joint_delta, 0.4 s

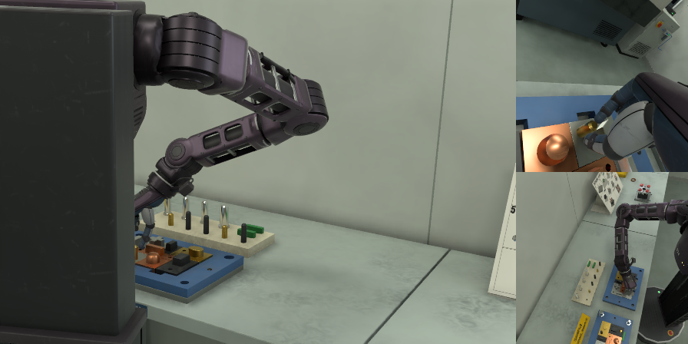R joints 67 35 -111 109 92 -36 -49, 307 -2 884, -4 2 -100, -37 93 4, 7, tips 13 25 104, 13 53 105, 6 38 53, -8 36 48, -18 35 43. Torso joints 778. Base. Camera -949 -392 1371, 96 11 -25, 13 -99 3

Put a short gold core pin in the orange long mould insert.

R533497519442513516562505t500497500i499503500m500500505r500498506l501498505 T502 B500500500
